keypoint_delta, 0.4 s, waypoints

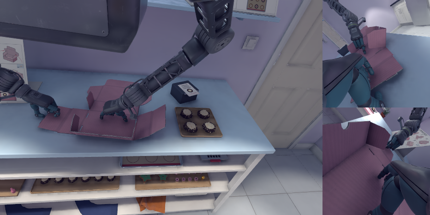R -150 610 611, -2 96 29, -100 -3 1, 71, tips 15 -13 121, 15 102 124, 6 44 74, -10 40 66. L -430 619 591, 19 98 0, -98 19 3, 29, tips 16 -17 107, 16 -78 108, 6 -44 75, -10 -40 66. Base. Camera 624, 8 64 76, 99 -13 0

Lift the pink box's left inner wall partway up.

R502508500487499499517501499t503505502i503490503m500500500r500500500 L528477499510500501501500501t500500499i499500500m500500500r500500500 B500500500
